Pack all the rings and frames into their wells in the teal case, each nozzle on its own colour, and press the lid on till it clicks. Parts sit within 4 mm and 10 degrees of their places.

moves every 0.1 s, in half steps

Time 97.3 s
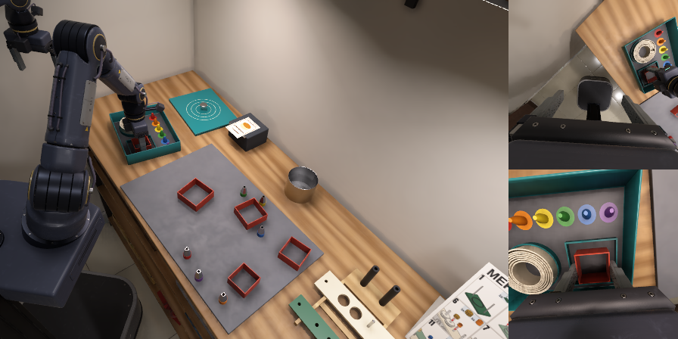C547 R419726479501600500549499413058e410604433 L349661485500600500599500490110e301589424

hold
hold
hold
hold
R499498497
R499496497
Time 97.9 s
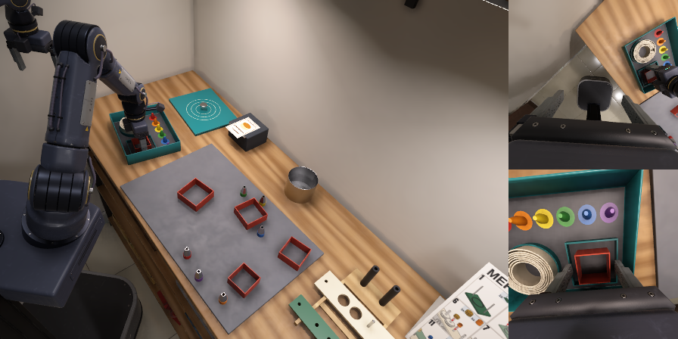C547 R419726479501600500549499413079e410604434 L349661485500600500599500490110e301590424

R499482497
R501464498
R503444495
R509434486
R526438463500498500500
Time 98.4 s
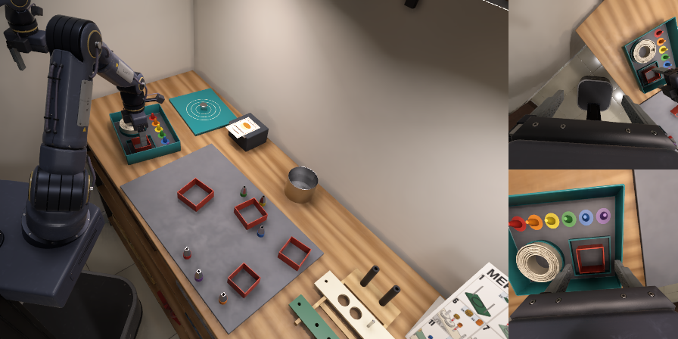C547 R420714477501600500549500413079e411598427 L349661485500600500599500490110e301589424

R545454441500496500500
R560472422500494500500
R569486413500494500500
R572494408500492500500
R572498406500492500500
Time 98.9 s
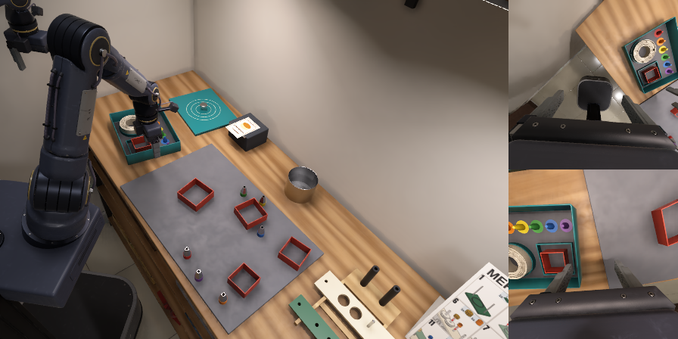C547 R437709456500600501554500416079e421590410 L349661485500600500599500490110e301590424

R572498408498492499500
R572498408498494499500
R572498408498494499500
R571500409500492500500
R572500408500492500500
